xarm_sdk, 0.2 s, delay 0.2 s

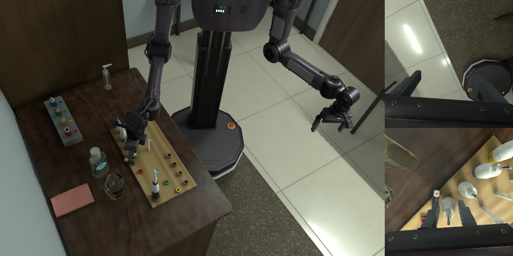R 455 -369 60, -3 -13 -99, -98 20 1, 37. L 376 458 106, 0 0 -100, 0 -100 0, 110. Base. Camera 1217 -239 1256, -59 8 -80, 4 100 7
right.set_servo_cartesian([454.6, -368.9, 60.1, 179.7, -8.0, -101.7])
right.set_gripper_position(286)
left.set_servo_cartesian([375.5, 457.6, 105.7, 180.0, 0.1, 0.0])
left.set_gripper_position(850)
base.move(0.0, 0.0, 0.0)

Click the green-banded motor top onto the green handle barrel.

right.set_servo_cartesian([454.4, -368.8, 45.9, 179.7, -8.0, -102.2])
right.set_gripper_position(108)
left.set_servo_cartesian([375.2, 457.4, 105.9, 180.0, 0.1, 0.0])
